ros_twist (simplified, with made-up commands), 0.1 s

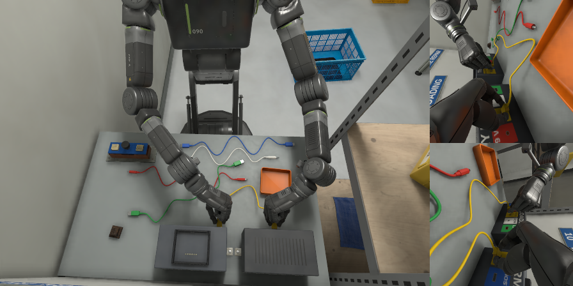R 650 26 64, 65 0 -76, 6 100 6, 5, tips 14 31 124, 17 58 125, 7 45 63, -10 43 55, -22 42 50. L 658 202 62, 66 -5 -75, 3 100 -3, 4, tips 13 -33 124, 16 -60 125, 7 -45 63, -10 -43 56, -22 -42 51. Base. Camera 802 29 901, -46 -2 -89, 0 100 -3

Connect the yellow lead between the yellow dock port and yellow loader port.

right_twist: {linear: {x: 0.003, y: 0.011, z: -0.003}, angular: {x: 0.00, y: 0.00, z: 0.00}}
right_gripper: {position: 0.000}
right_thumb: {thumb_x: 0.000, thumb_y: 0.000, thumb_z: 0.000}
right_index: {index_x: 0.000, index_y: 0.000, index_z: 0.000}
right_middle: {middle_x: 0.000, middle_y: 0.000, middle_z: 0.000}
right_ring: {ring_x: 0.000, ring_y: 0.000, ring_z: 0.000}
right_little: {little_x: 0.000, little_y: 0.000, little_z: 0.000}
left_twist: {linear: {x: 0.005, y: -0.009, z: -0.006}, angular: {x: 0.00, y: 0.00, z: 0.00}}
left_gripper: {position: 0.000}
left_thumb: {thumb_x: 0.000, thumb_y: 0.000, thumb_z: 0.000}
left_index: {index_x: 0.000, index_y: 0.000, index_z: 0.000}
left_middle: {middle_x: 0.000, middle_y: 0.000, middle_z: 0.000}
left_ring: {ring_x: 0.000, ring_y: 0.000, ring_z: 0.000}
left_little: {little_x: 0.000, little_y: 0.000, little_z: 0.000}
cmd_vel: {linear: {x: 0.000, y: 0.000}, angular: {z: 0.00}}
